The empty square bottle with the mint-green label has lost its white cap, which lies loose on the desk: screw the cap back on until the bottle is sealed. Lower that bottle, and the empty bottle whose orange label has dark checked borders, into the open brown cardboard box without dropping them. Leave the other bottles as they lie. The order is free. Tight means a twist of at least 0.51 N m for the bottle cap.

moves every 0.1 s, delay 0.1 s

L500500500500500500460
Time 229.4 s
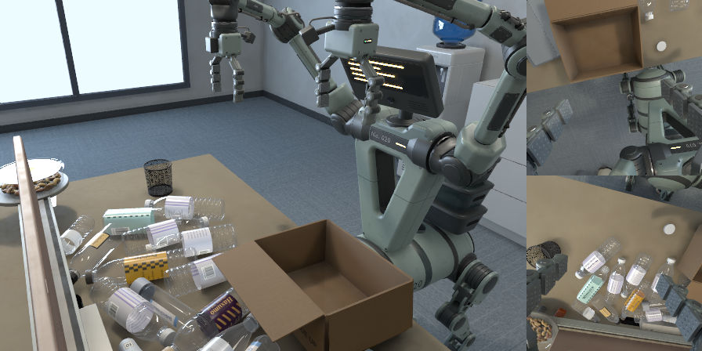C525 R479567525500600500550500413116e521529595 L539553440500600500450500587116e618523440

L497502501500498501460
L492505502499494501460e495504494
L482511504498486502500e488508490
L471518505498479505500e483511488
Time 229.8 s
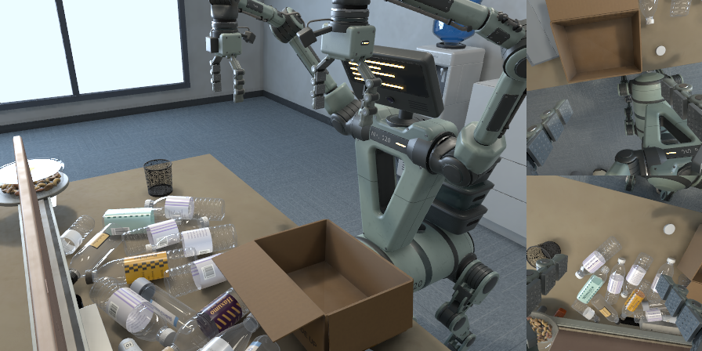C525 R479567525500600500550500413116e521529595 L535556441498600498441500581111e615525438

L463523507498473507460e479512488
L459526509499469508468e478508495
L457527510499468509500e477506500
L456527510500468510500e477505503
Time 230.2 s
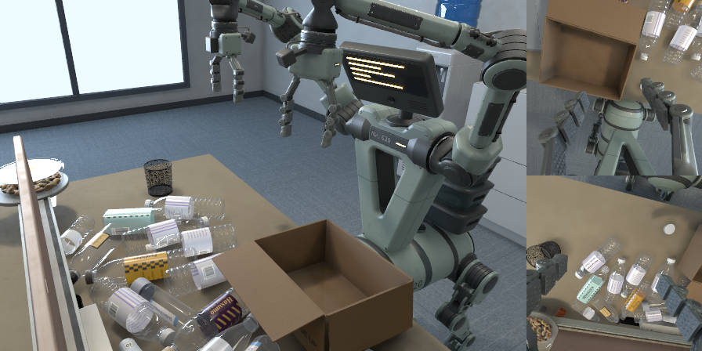C525 R479567525500600500550500413116e521529595 L517567444489599493412494547075e605529436

L456527510501468511500e477504506
L457528509501468511500e475506505
L456528510502468511500e474506507
L456527510503468512500e475503513
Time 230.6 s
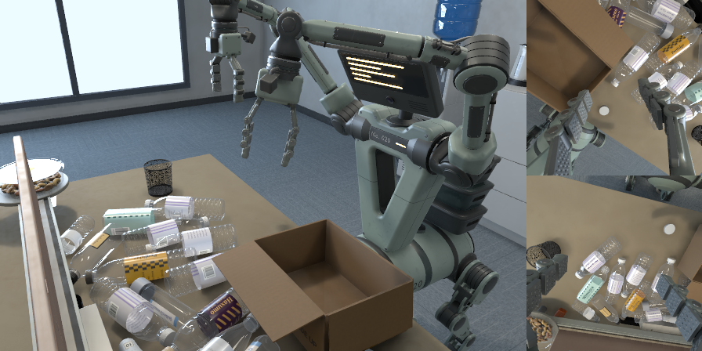C525 R479567525500600500550500413116e521529595 L498579449479597487402479500068e593531439

L456527510504468513500e476502517
L456526509505469514500e473507513
L456527509506469514500e471512511
L456527509506470514500e471513513
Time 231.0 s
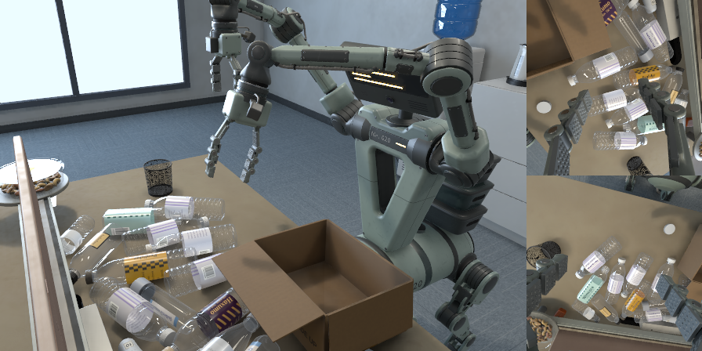C525 R479567525500600500550500413116e521529595 L479591453469593481419464454068e581535446

L456527509507470515500e470516512
L456526509508470515500e470516515
L456527509508471516500e470520515
L457528508509471516500e471523514
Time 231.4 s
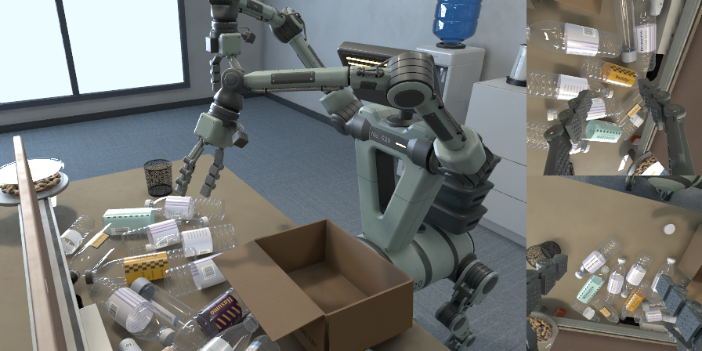C525 R479567525500600500550500413116e521529595 L457605458458587475462458417068e567543452

L461530506510472516500e473526511
L465531503510473517500e476526507
L471533500510475516500e482526502
L479534495510478515500e486523497
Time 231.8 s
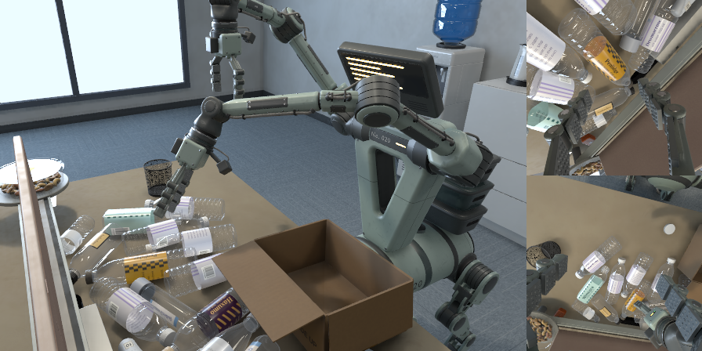C525 R479567525500600500550500413116e521529595 L443619459450581470507469405068e556555456

L486530493508483512500e491521493
L492520494505489509500e495514494
L496510497502494505500
L499503499501498502500
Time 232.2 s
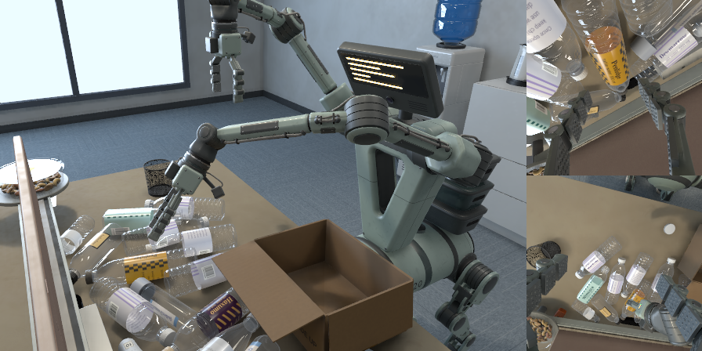C525 R479567525500600500550500413116e521529595 L440627458446578468524477406068e553561454

hold
L500500499
hold
L497504498500499500500
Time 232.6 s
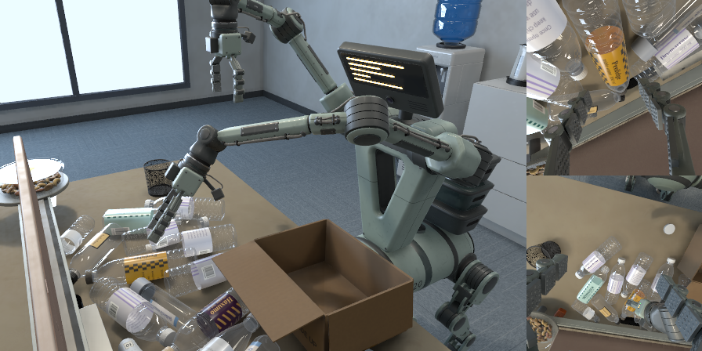C525 R479567525500600500550500413116e521529595 L440627457446578468524478406068e553561454

L492509496
L487515493500499500500
L484518492500499500500
L484520491499499500500e487529504
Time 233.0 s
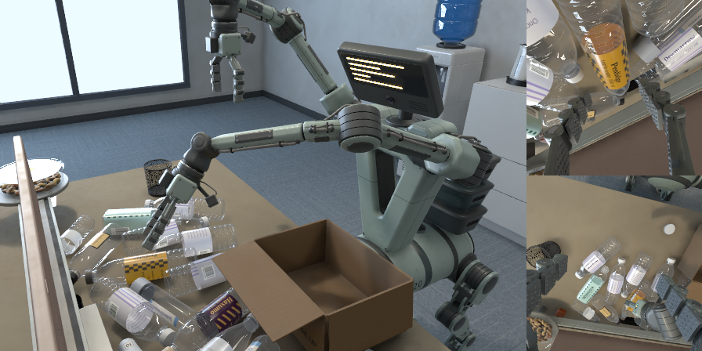C525 R479567525500600500550500413116e521529595 L434633454447578467526478406068e549568456

L486520491e489528503
L488518491e492523504
L489514494500500501500
L491513495
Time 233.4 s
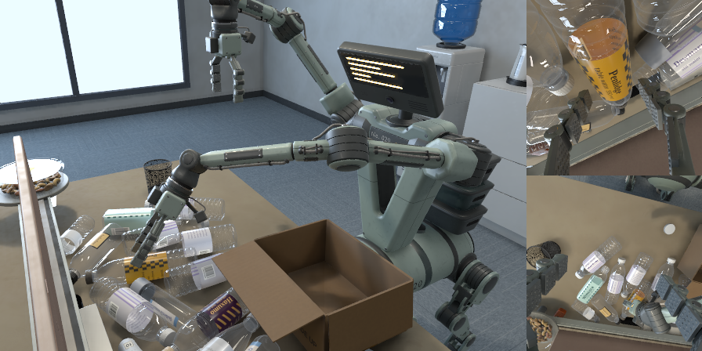C525 R479567525500600500550500413116e521529595 L429641451447578466526478406068e545579458

L492512495
L492511495
L492510496
L495508497
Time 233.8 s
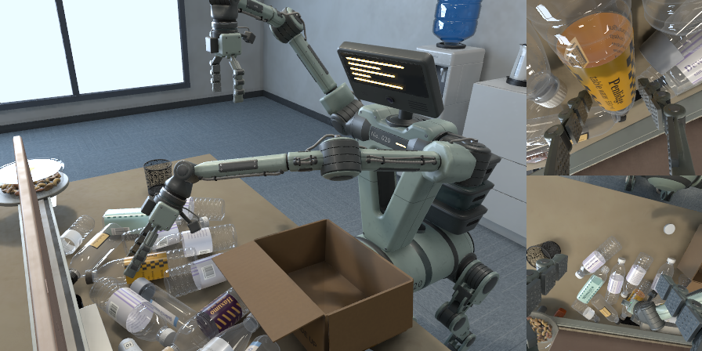C525 R479567525500600500550500413116e521529595 L426645449447578466526478406068e542586462

L498503499
hold
hold
L500500500500500500484
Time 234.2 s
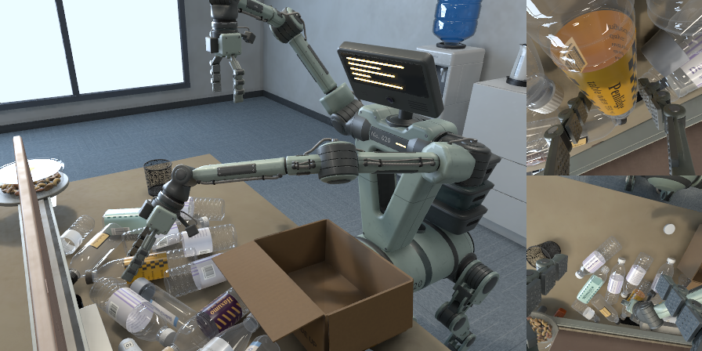C525 R479567525500600500550500413116e521529595 L425646449447578466526478406068e542587463

hold
hold
hold
hold
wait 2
